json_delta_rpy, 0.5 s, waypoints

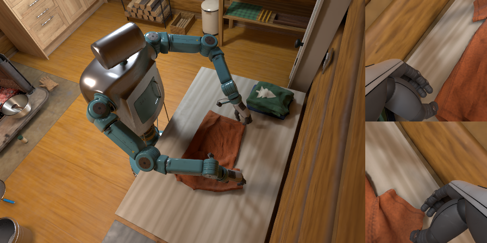R 685 -178 60, -1 0 -100, 92 38 0, 40, tips 15 19 125, 21 74 125, 4 74 125. L 608 169 61, 0 0 -100, -96 27 0, 19, tips 16 -32 122, 21 -65 124, 4 -68 125. Base. Camera 764 -588 1223, -33 45 -83, 89 44 -11

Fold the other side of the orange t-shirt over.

{"right": {"position": {"x": 11.9, "y": 5.8, "z": -37.9}, "rotation": {"roll": -0.2, "pitch": 0.0, "yaw": -3.9}, "grip": 0.42, "thumb": {"thumb_x": -0.2, "thumb_y": -0.4, "thumb_z": 0.0}, "index": {"index_x": 0.0, "index_y": 0.0, "index_z": 0.1}, "middle": {"middle_x": 0.0, "middle_y": 0.2, "middle_z": 0.1}}, "left": {"position": {"x": 0.3, "y": 1.5, "z": -37.3}, "rotation": {"roll": 0.2, "pitch": -0.3, "yaw": 12.7}, "grip": 0.31, "thumb": {"thumb_x": -0.7, "thumb_y": 7.3, "thumb_z": 1.6}, "index": {"index_x": 0.0, "index_y": -4.5, "index_z": 0.8}, "middle": {"middle_x": 0.0, "middle_y": -1.3, "middle_z": 0.6}}}
